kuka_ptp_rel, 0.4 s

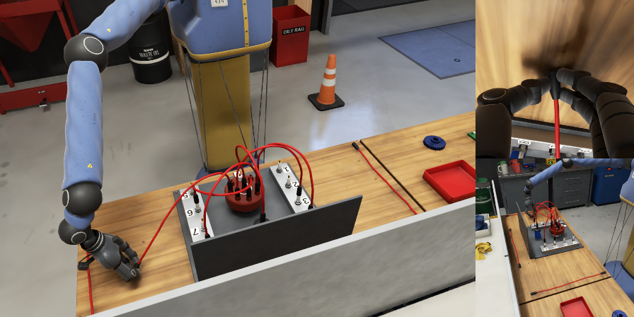R joints 88 37 -136 41 -47 52 -82, 926 -580 31, -3 34 -94, -98 -19 -3, 7, tips 0 -16 175, 15 12 177, -15 15 178. Torso joints 839. Base. Camera 1593 -408 1003, -72 20 -67, 30 95 -4

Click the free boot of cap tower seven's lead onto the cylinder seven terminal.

PTP_REL {A1 1.11, A2 3.66, A3 8.48, A4 2.08, A5 -5.91, A6 3.60, A7 3.35}
GRIP(0.0)
SET_thumb({thumb_x 0.0, thumb_y -8.0, thumb_z 7.2})
SET_index({index_x 0.0, index_y 6.8, index_z 4.4})
SET_middle({middle_x 0.0, middle_y 6.8, middle_z 4.0})
